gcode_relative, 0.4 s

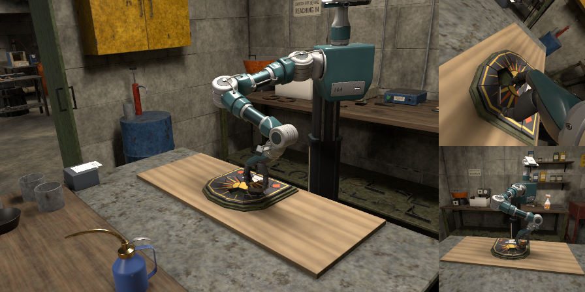R 365 -393 85, 1 0 -100, -74 -68 -1, 50, tips 15 14 124, 24 82 125, 5 77 125, -10 42 56, -22 42 51. Base. Camera 1536 -539 636, -95 2 -32, 4 100 -6

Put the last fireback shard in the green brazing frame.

G91 G1 X-20.9 Y-36.1 Z-2.5 A0.2 B0.4 C-28.4 S35.1
